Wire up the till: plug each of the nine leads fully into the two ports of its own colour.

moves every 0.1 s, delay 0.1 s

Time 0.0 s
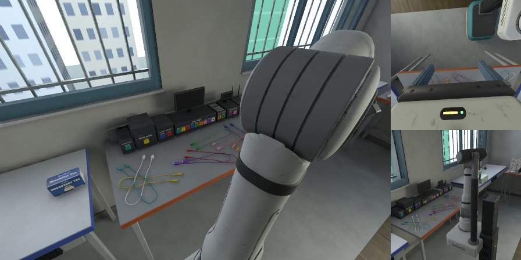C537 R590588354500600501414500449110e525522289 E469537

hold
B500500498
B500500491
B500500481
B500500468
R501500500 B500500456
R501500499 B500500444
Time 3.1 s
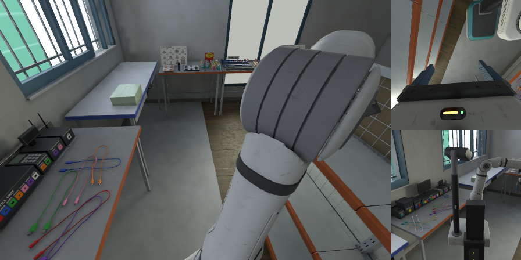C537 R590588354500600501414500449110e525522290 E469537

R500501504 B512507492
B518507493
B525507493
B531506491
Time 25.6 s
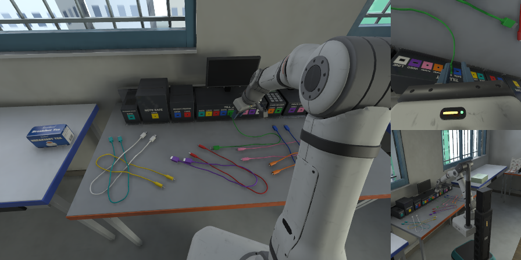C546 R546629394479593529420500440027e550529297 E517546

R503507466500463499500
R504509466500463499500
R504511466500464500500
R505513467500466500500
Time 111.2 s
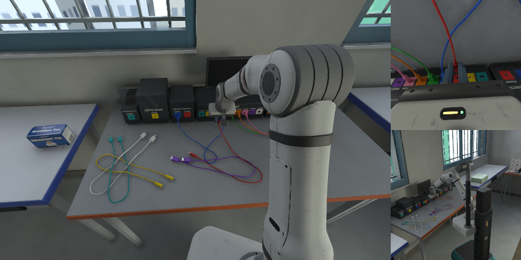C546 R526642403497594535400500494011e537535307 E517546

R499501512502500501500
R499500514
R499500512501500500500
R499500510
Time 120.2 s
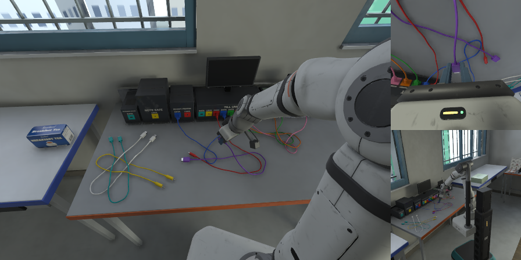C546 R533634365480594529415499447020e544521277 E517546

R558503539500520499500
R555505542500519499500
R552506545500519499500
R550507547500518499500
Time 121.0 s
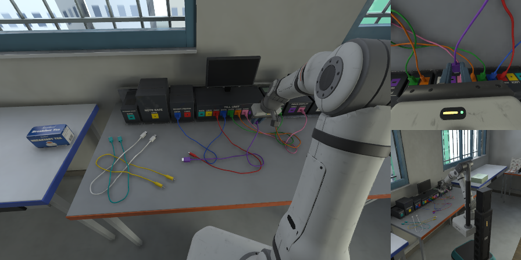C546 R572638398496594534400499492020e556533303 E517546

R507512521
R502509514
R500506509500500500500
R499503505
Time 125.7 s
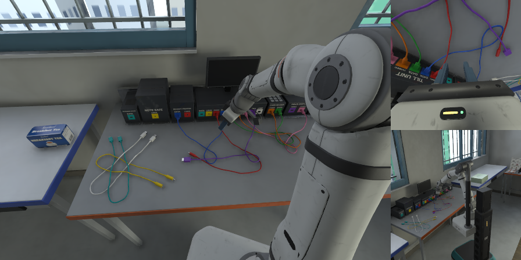C546 R520630374471594519446501416037e542524287 E517546

R446510461499471501500
R449511463499472501500
R456511468500477500500
R464510474500482500500
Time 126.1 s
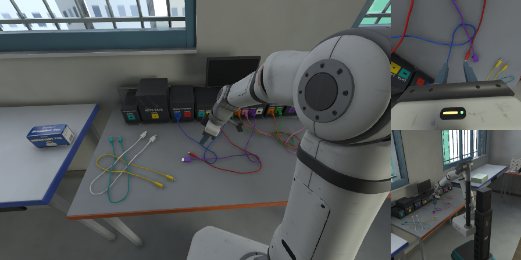C546 R501634361466594508478500402037e536523284 E517546

R473509481500487501500
R480507487500490501500
R487505491500494500500
R492503494499496500500
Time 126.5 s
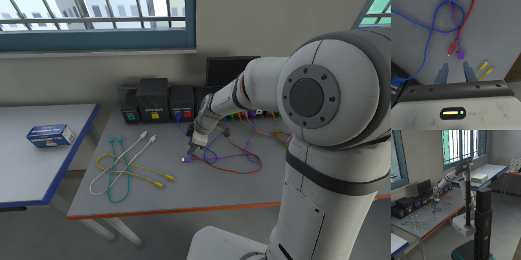C546 R491637354465594502496501400037e533524284 E517546

R496502496
R498501498500499500500
hold
hold
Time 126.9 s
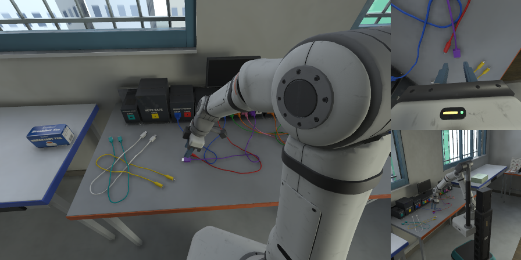C546 R489638352465594501498501400037e533524285 E517546

hold
R501503499
R501509498500499501495
R501517497
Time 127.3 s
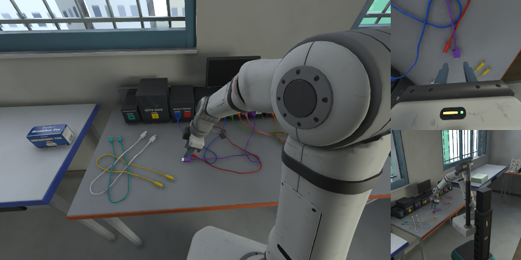C546 R489640352465594501499501400037e532524286 E517546

R501523497500499500500
R501524497
R501521497
R501514499
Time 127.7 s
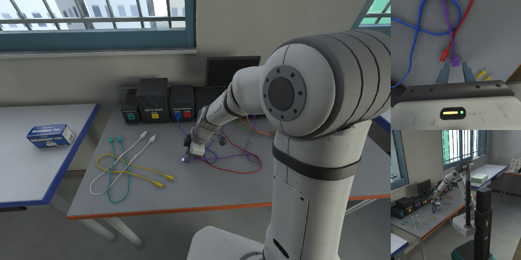C546 R490649351465594501500500400032e531527291 E517546

R500509500
R500504500
hold
R500500499500500500468
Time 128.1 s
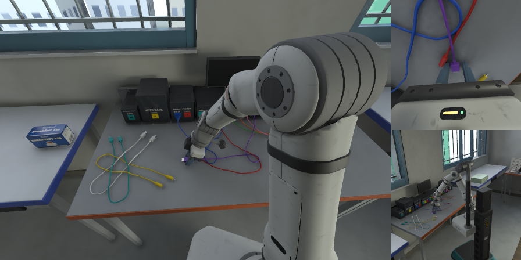C546 R490651351465594501500501400032e530527292 E517546

hold
hold
hold
hold
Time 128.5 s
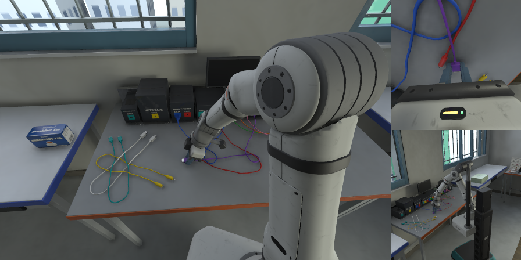C546 R490651350465594501500501400020e530527292 E517546

hold
R500492501
R501482501500501500500
R510468503500504500500
R522461505500508500500
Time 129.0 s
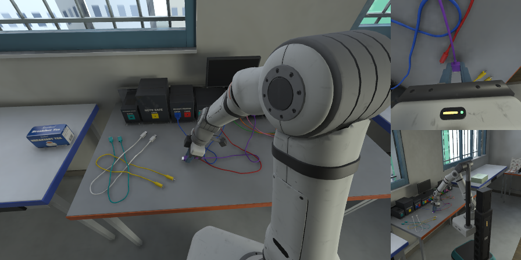C546 R493642351465594502496501400020e532525287 E517546

R542469511500514500500
R558484515500520500500
R567493518499523500500
R569495518499523500500
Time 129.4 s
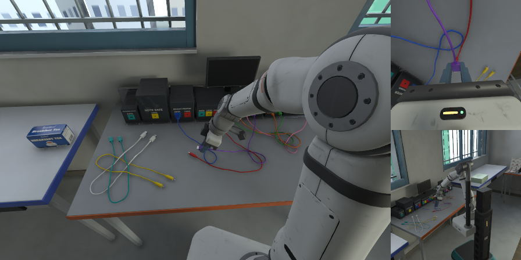C546 R512636356466593510472500404020e541522280 E517546

R570496518500523499500
R570497519500522499500
R569497521500522499500
R569498523500521499500
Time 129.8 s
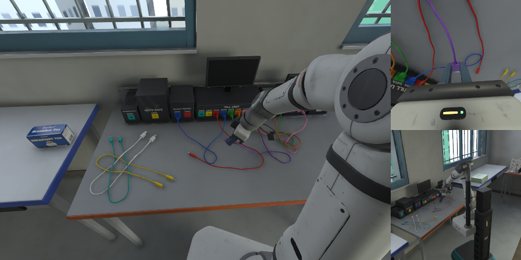C546 R541634364470593520444499417020e548522281 E517546

R568500525500521499500
R568501526500521499500
R567502528500521499500
R567503530500520499500
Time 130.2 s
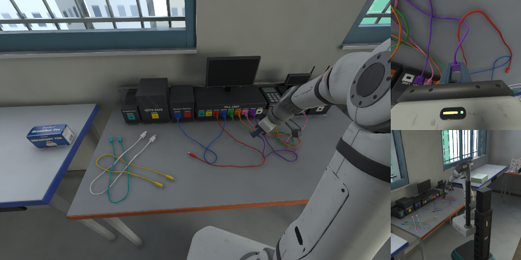C546 R572634376478594528420499440020e557525288 E517546

R566504532500520499500
R565505532500520500500
R565505533500520500500
R565505533500519499500
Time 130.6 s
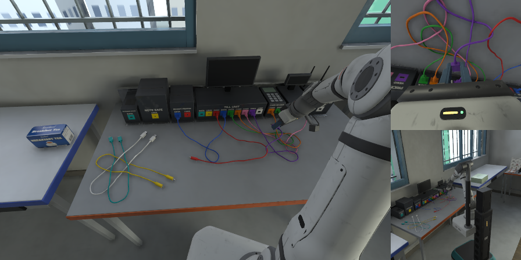C546 R596635387485594532408499462020e568532298 E517546

R564506533500519499500
R562506532501519499500
R553507530501517499500
R541508527500514499500
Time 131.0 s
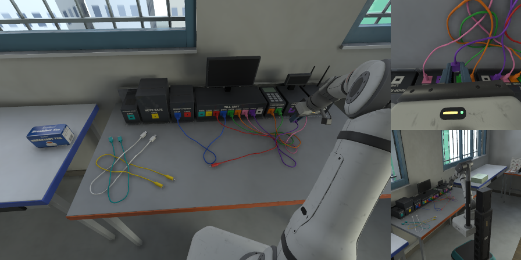C546 R620637400494594534401499486020e579543308 E517546

R525510524500508499500
R512512521
R503511515501501500500
R500507510
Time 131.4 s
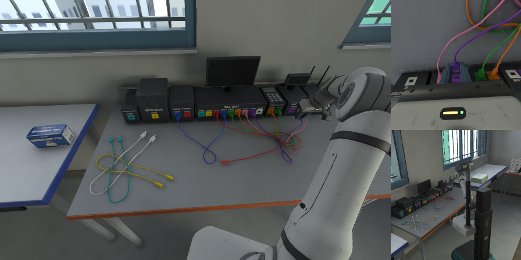C546 R628641408497594534400499494020e584552315 E517546

R500503505
R500501503
R500501501
hold
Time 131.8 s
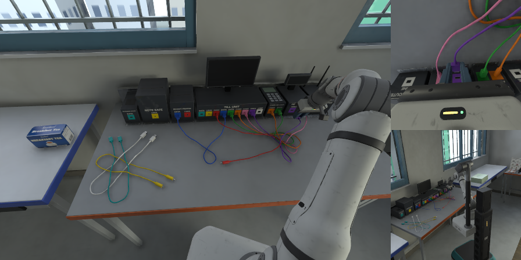C546 R628642410497594535400499494020e584553316 E517546

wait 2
R499499503
R499498506
R499499510501499499500
R499499511
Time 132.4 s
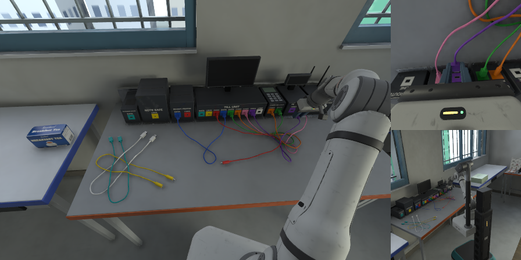C546 R627642412497594535400499494020e584554317 E517546

R499499510501500500500
R499499508
R500500507
R500500506
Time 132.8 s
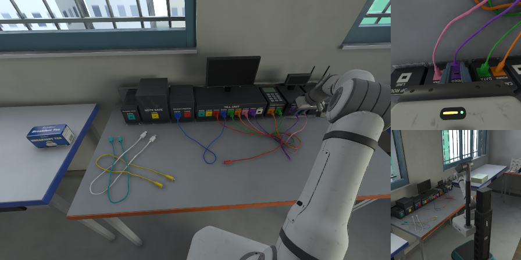C546 R627642416498593536400500494020e584556320 E517546

R500500506
R499500505
R499501506
R499500507
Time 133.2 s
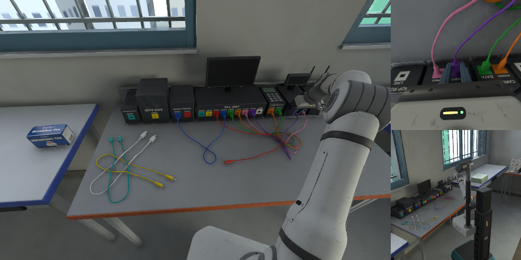C546 R627642418498593536400500494020e585558321 E517546

R499500509
R499500510
hold
hold
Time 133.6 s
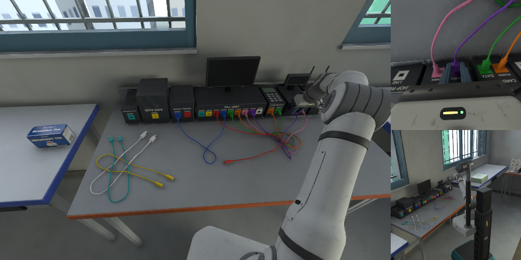C546 R627642419497594534400500494020e585560323 E517546

hold
hold
hold
R499500503
R499500500502500500510
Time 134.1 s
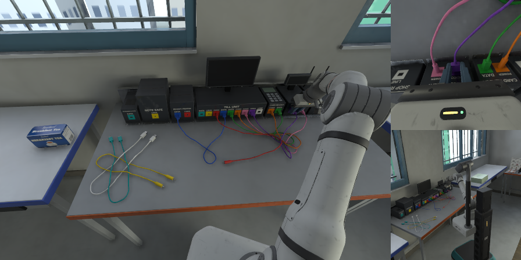C546 R627642419498594535400500494020e585559322 E517546

R499500499
hold
R501499499
hold
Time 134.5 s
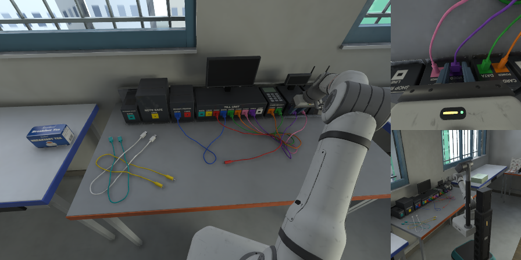C546 R627642419498593536400500494030e584558321 E517546

hold
hold
R500492498
R499484494
R493473487499498500500
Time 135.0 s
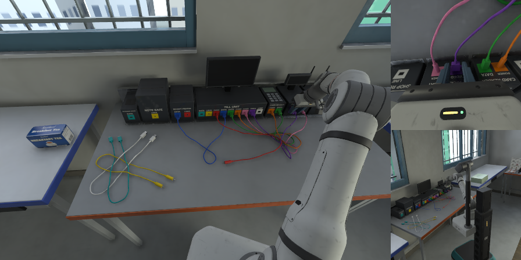C546 R626638417498593536400500494030e584557320 E517546

R484469479499494500500
R469475472499485500500
R455487466499475500500
R446496464499470500500
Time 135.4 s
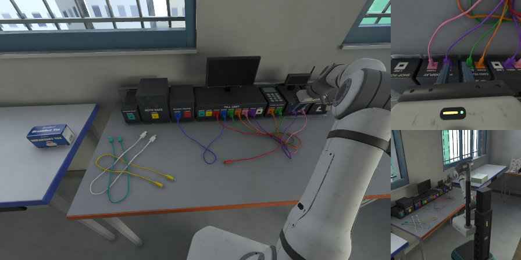C546 R615629407491594534403500474030e578545311 E517546

R444498462500470500500
R443498460500470500500
R442499460500470500500
R442501460499469501500
